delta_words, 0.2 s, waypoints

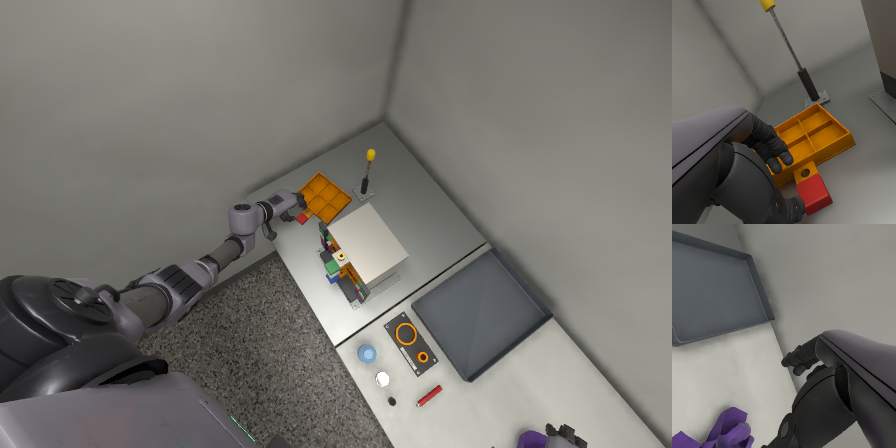R 417 734 -216, 28 92 -28, 58 7 81, 96, tips 15 -12 123, 26 105 124, 5 106 125, -16 106 122, -40 102 103. L -129 943 409, 27 96 11, -63 26 -74, 34, tips 15 -22 124, 23 -71 125, 5 -71 125, -11 -40 66, -27 -38 59. Base. Head 39 69. Camera 994, 0 93 36, 100 0 0

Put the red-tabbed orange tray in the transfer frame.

R right 0 tipaway 0t500500500 L right 1 up 6 away 34 close 1t500500500i500500500m500500500r500499499l500500500 B500500500 E499500
